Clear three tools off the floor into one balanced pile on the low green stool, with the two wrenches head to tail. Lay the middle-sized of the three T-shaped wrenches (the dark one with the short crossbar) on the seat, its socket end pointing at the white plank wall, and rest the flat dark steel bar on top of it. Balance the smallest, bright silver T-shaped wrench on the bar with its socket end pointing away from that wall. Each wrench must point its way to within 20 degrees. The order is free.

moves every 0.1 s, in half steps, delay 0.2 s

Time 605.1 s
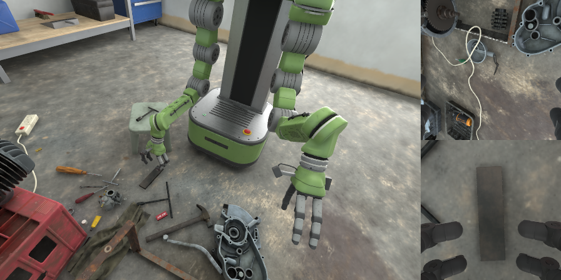C544 R448706409487597479412499548049t518467631i518532631m482532632r482468631e497630486 L570620306493585447524553582126t518574647i518426647m482426647r482574647e582611401

R490534485517500490500
R493534488515500492500
R496534493510500493500
R497536497507502496500
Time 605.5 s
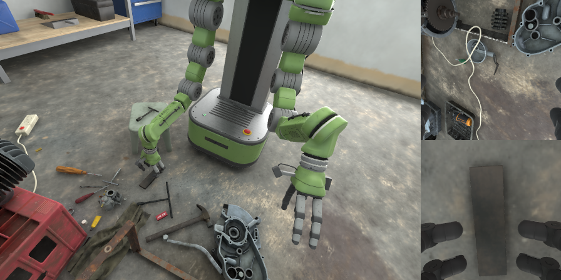C544 R446715405496600493413500549049t518467631i518532631m482532632r482468631e487627471 L570620306493585447524553581126t518574647i518426647m482426647r482574647e582611401

R499532498
R500528500500500500500
R500522500
R500516500
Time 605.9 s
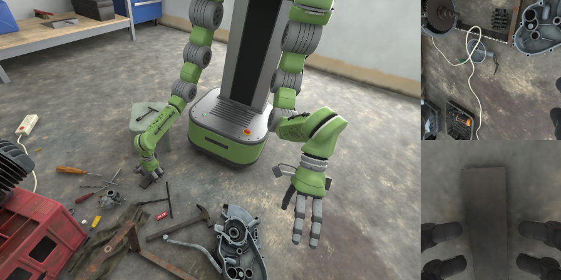C544 R445722404500600500413500550049t518467631i518532631m482532632r482468631e482624462 L570620306493585447524553581126t518574647i518426647m482426647r482574647e582611401

hold
R501502502
hold
hold
